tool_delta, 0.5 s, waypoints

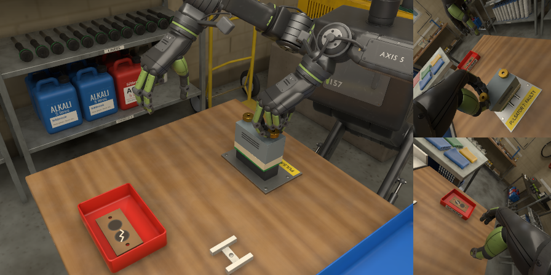R -85 412 688, 0 100 -1, -82 -1 -58, 70, tips 15 4 124, 24 90 125, 6 90 125, -10 40 66, -22 39 60. L 144 477 672, 0 100 1, 97 0 24, 16, tips 17 -28 124, 24 -58 125, 6 -61 125, -10 -43 56, -22 -42 51. Base. Camera 1416, 0 60 80, 100 0 0

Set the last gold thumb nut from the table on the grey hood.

R500500500t500500500i500500500m500501500r500500500l500500500 L499500500500500500518t499511500i500485500m500488501r500501502l500501501 B500500500
